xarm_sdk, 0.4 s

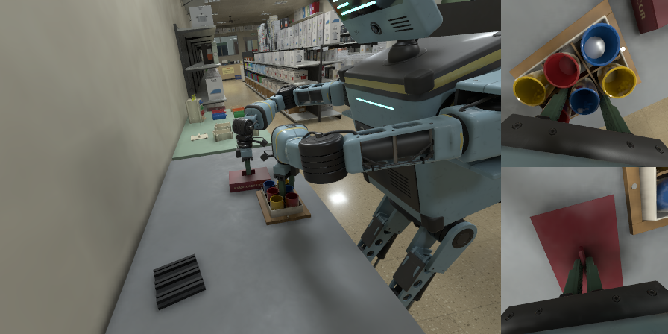R 479 -351 62, 0 0 -100, 7 100 0, 9. L 358 -140 61, 0 -1 -100, -71 -71 0, 58. Base. Camera 567 631 546, -9 -90 -43, -98 15 -10
right.set_servo_cartesian([479.0, -351.0, 62.1, 179.7, 0.1, 176.2])
right.set_gripper_position(67)
left.set_servo_cartesian([358.3, -139.7, 61.0, 179.9, -0.5, -44.9])
left.set_gripper_position(450)
base.move(0.0, 0.0, 0.0)

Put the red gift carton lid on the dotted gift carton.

right.set_servo_cartesian([479.1, -351.0, 66.8, 179.7, 0.1, 176.2])
right.set_gripper_position(0)
left.set_servo_cartesian([358.2, -138.7, 65.8, 180.0, -0.6, -44.8])
